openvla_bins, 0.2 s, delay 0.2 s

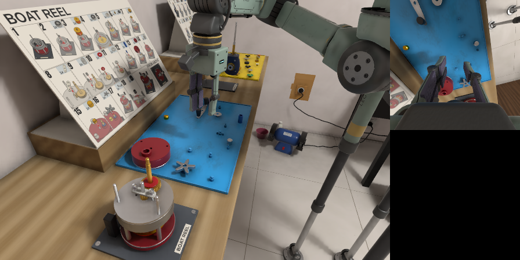R 24 -64 592, -2 84 55, 77 36 -52, 38. Camera 387, 1 -84 -55

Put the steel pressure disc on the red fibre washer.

140 123 161 128 128 128 81
